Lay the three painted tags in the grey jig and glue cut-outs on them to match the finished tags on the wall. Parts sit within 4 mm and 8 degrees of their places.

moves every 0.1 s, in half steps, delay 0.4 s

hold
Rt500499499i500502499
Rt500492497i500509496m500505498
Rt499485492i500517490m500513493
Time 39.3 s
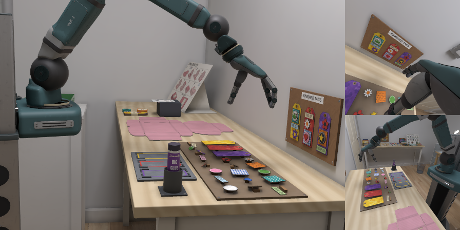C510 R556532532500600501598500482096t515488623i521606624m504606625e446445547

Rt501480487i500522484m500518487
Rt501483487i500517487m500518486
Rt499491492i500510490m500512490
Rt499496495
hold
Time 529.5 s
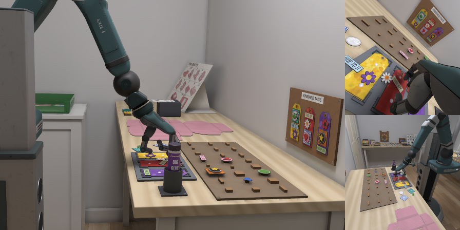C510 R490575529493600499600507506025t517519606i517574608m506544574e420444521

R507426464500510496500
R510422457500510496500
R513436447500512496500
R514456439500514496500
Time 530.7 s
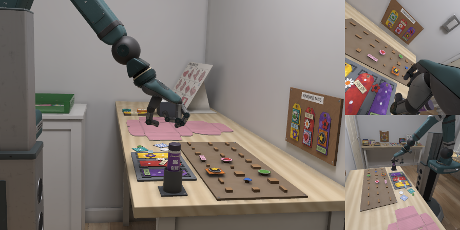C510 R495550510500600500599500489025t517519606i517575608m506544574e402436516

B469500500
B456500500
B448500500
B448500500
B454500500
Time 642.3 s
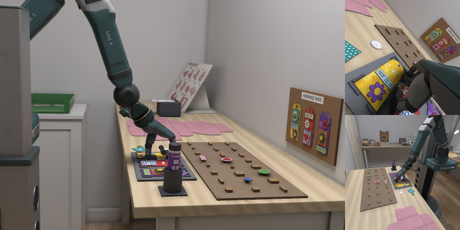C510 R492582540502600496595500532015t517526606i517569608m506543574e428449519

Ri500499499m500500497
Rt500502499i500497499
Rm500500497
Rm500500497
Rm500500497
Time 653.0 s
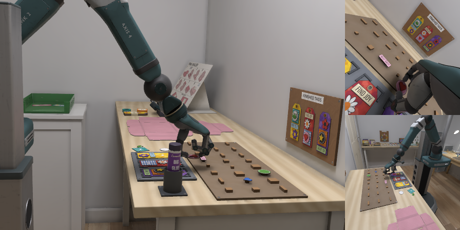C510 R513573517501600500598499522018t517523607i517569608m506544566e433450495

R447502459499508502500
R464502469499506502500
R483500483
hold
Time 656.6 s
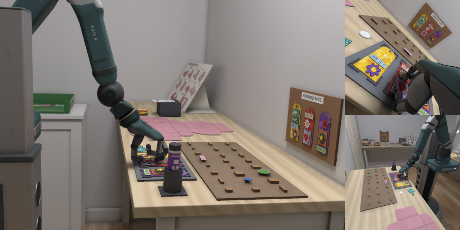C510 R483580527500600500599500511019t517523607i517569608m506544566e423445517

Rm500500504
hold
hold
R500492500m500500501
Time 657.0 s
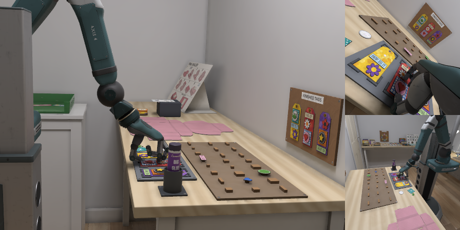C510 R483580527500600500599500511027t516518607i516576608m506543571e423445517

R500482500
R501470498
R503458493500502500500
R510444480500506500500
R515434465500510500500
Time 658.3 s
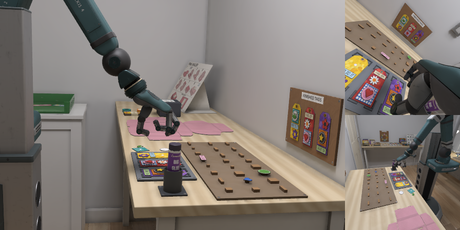C510 R490556514501600500600499498027t516518607i516576607m506543574e403436512

R509500476
R502502490500502500500
R499500497
hold
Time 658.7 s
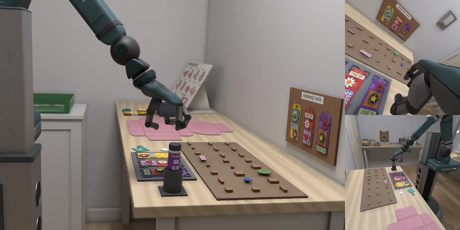C510 R496550500500600500599500487027t516518607i516576607m506543574e403436509

B499500500
B490500500
B475500500
B461500500
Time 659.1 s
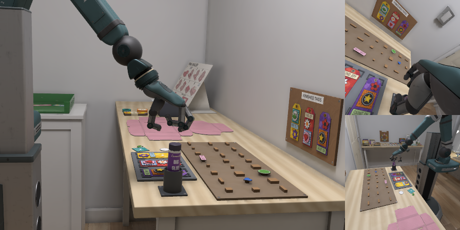C510 R497550497500600500599500485027t516518607i516576607m506543574e404437508

B456500500
B461500501
B475500501
hold
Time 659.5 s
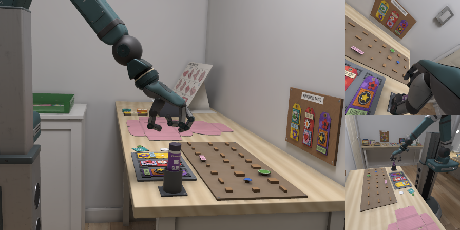C510 R498550493500600500599500485027t516518607i516576607m506543574e405437503

hold
hold
hold
hold
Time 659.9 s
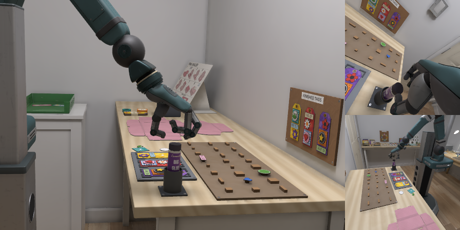C510 R500550476500600500599500485027t516518607i516576607m506543574e408437487

hold
R503514499
R506530496
R505530498
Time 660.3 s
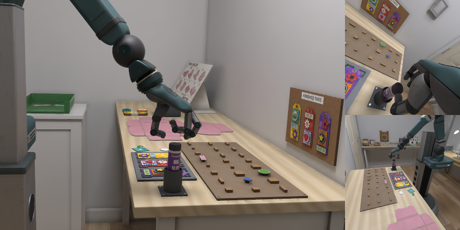C510 R500550477500600500599500485027t516518607i516576607m506543574e407437488

R502522501
R498514499
R498510499
R500504500
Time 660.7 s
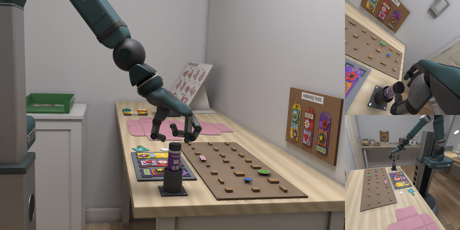C510 R501553476500600500599500485027t516518607i516576607m506543574e410438487

hold
Rt501506499i501494500
Rt501507500i500498500
Rt500504499i500497499m500500499
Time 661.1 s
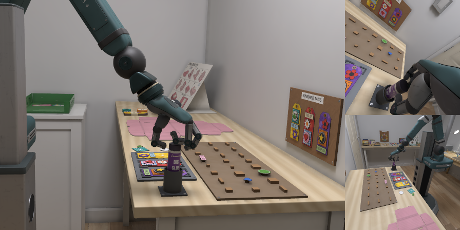C510 R501557476500600500599500485027t516518607i516576607m506543574e413439487

Rt501507500i501495500m500501500
Ri501495501m500500501
Rt500502500i500496501m500500501
Rt500496500i499500500
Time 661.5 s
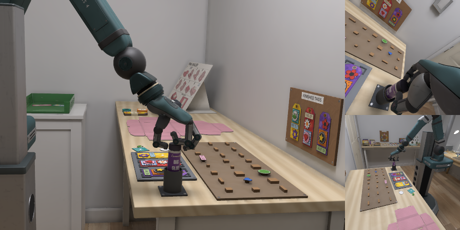C510 R501557476500600500599500485020t517523607i517572607m506543574e413439487

Rt500499499i501497498m500500498
Rt500504498i501494497m500500497
Rt500508497i501491497m500500497
R500500500i501493498m500500497
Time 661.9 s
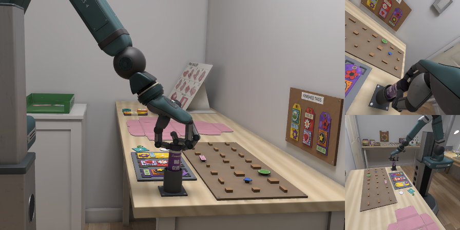C510 R501557476500600500599500485014t517526607i517568608m506544575e413439487

Rt501508498i501492498m500500497
Rm500500497
Rt501508497m500500497
Rm500500497
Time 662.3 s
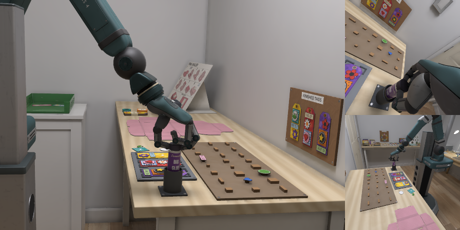C510 R501557476500600500599500485014t517526606i518566607m506544572e413439487

R500498500
R500484500m500500497
R500464500
R500442500
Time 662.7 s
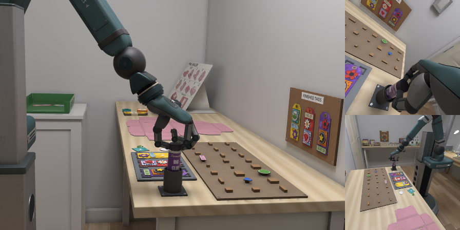C510 R501557476500600500599500485013t517526607i517566607m506544568e413439487

R499430504m500501498
R497440518500496500500
R497460537500492500500
R496482562500486500500
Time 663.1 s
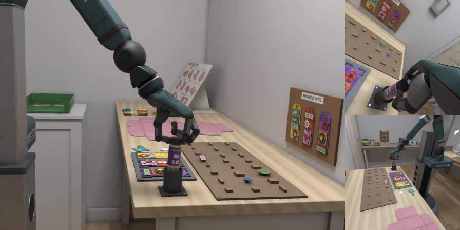C510 R501551476500600500599500485013t518527607i517566608m506544565e410438487

R494500585500480500500
R491512597500476500500
R489518603500476500500t500506497
R488520605502476501500
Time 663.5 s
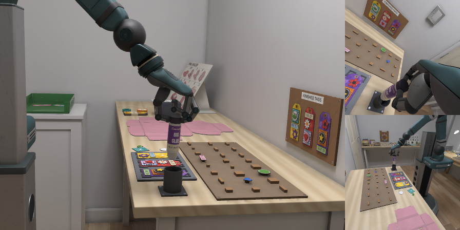C510 R500540482500600500599500489014t518527607i517566608m506545563e401435489

R490522605502476501500
R490522605502476501500
R489524607502476501500
R488522606500476500500
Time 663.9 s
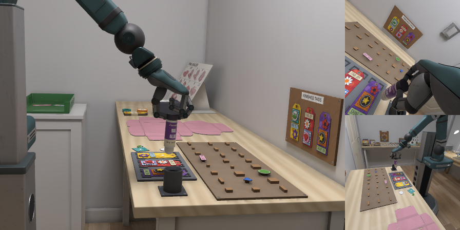C510 R498543502500600499600500507014t518527607i517566608m506545563e401435492

R488522605500476500500
R490520601503478499500
R491520593503480499500
R490516573502484501500
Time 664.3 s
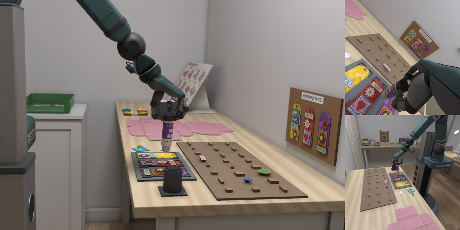C510 R496548524500600499597500524014t518527607i517566608m506545563e405436497

R493510553502490501500
R496506528
hold
hold
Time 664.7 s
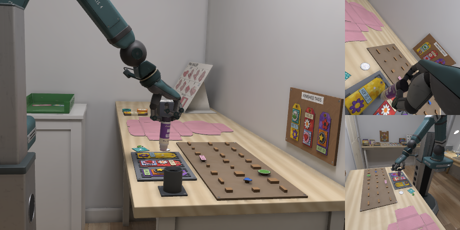C510 R494552543500600499592500539014t518527607i517566608m506545563e410438503

hold
R503510503
R507522505500498500500
R507524505
R502516501
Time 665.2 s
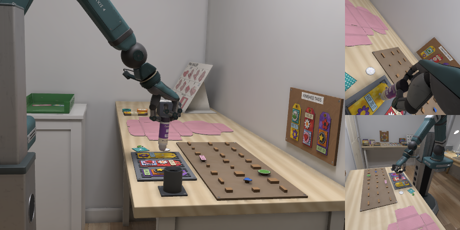C510 R494553548500600500591500542014t518527607i517566608m506545563e411439506

R498500499
R497484501
R493478508500498500500
R485480518500494500500
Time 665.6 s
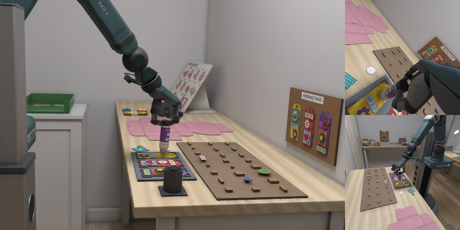C510 R495557549500600500590500543014t518527607i517566608m506545563e414441507

R469488536500490500500
R458496550500486500500t499506497i502492496
R447500561500482500500
R442500568500480500500
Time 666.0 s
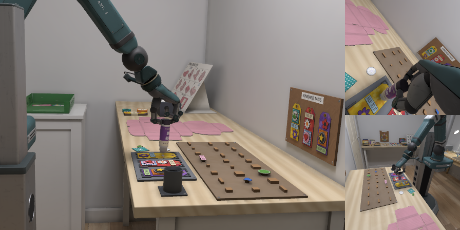C510 R494555549500600500590500543014t518527607i517566608m506545563e413440507

R446500563500482500500
R455504551502486501500
R470518534502490501500
R484528520
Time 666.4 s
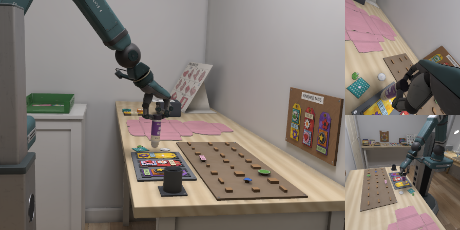C510 R486554559500600500585500552014t517527607i518566608m506545563e409439508

R494528511
R497520503
R498500499
R500482500
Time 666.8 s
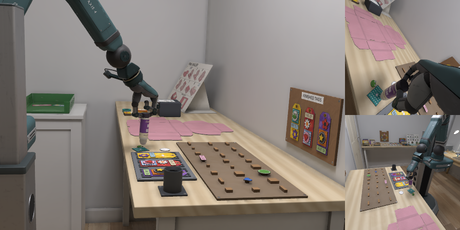C510 R476555569500600500579500561014t517527607i518566608m506545563e407439511

R509472504
R521470508t500507497i501491496
R544480514499504502500
R565494520
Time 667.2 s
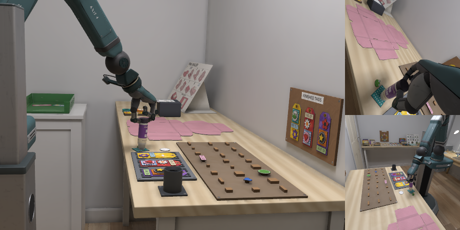C510 R476559571500600500579500562014t517527606i518566608m506545563e409440513

R573502523500504500500
R565504520501504498500
R544514514
R523526507501502498500
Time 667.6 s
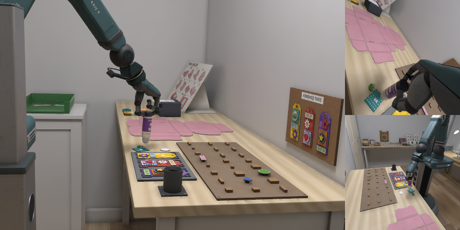C510 R480553572500600500579500561014t517527607i518566608m506545563e409440513

R508528501
R502518501
R498500499500500500500
R500482500
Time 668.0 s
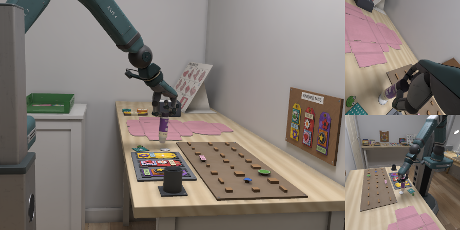C510 R494555577500600500581500559014t517527607i518566608m506545563e418445518

R500468500
R500464500
R498476499
hold
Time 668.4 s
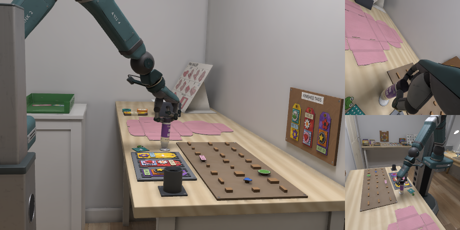C510 R495559577500600500581500558014t517527607i518566608m506545563e420447519

R500500500
hold
R501500498
R502496484500504500500
